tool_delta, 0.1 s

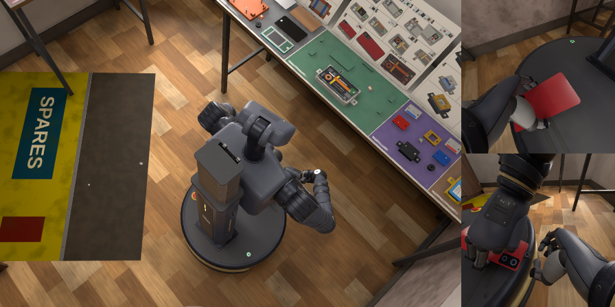R 319 1893 666, -55 77 -33, -55 -3 83, 9, tips 17 30 106, 18 64 107, 6 44 73, -9 40 65, -21 39 59. L 229 1875 604, -46 88 -14, -54 -15 82, 65, tips 15 -5 124, 23 -88 125, 6 -82 125, -10 -43 56, -22 -41 51. Base. Camera 2164, 3 92 40, 100 -4 0

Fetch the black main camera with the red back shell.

R501501506501500499501t500499501i500501501m500500501r500500501l500500501 L497500499500500500485t501490500i500506500m500500500r500500500l500500500 B500500500
